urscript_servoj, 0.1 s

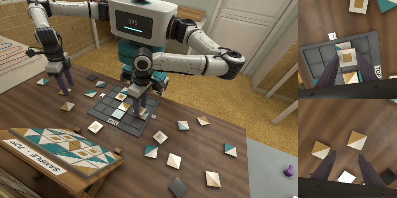R joints 97 44 -99 103 -86 84 -60, 460 -195 54, 1 1 -100, -88 -48 -1, 62. L joints 90 47 -89 114 -90 91 -27, 412 188 59, 0 0 -100, 100 -7 0, 47. Torso joints 351. Base. Camera 792 361 555, -66 -24 -71, -42 90 9
servoj([1.6899, 0.7624, -1.7324, 1.7969, -1.5070, 1.4672, -1.0469]) # right
rq_move(132) # right
servoj([1.5623, 0.8227, -1.5549, 1.9857, -1.5721, 1.5851, -0.4779]) # left
rq_move(162) # left
set_torso([0.351])
set_base([0.000, 0.000, 0.0000])

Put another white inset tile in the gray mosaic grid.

servoj([1.6883, 0.8458, -1.7377, 1.7981, -1.5121, 1.4774, -0.9802]) # right
servoj([1.5569, 0.7405, -1.5519, 1.9839, -1.5759, 1.5869, -0.3452]) # left
rq_move(181) # left
